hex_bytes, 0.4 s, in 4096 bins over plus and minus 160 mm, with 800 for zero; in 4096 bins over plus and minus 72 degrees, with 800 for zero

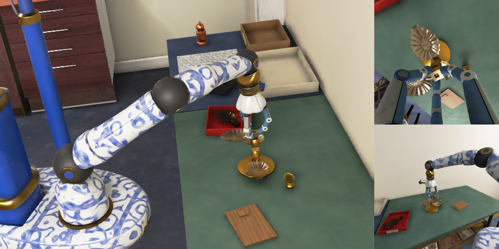R 107 1017 1534, 5 100 1, 54 -2 -84, 20, tips 0 -19 145, 15 8 145, -17 9 145. Base. Camera 1159, -6 53 84, 99 10 0

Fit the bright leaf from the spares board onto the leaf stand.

7FF7FD888800800800F67800800800800800800800800800800800800
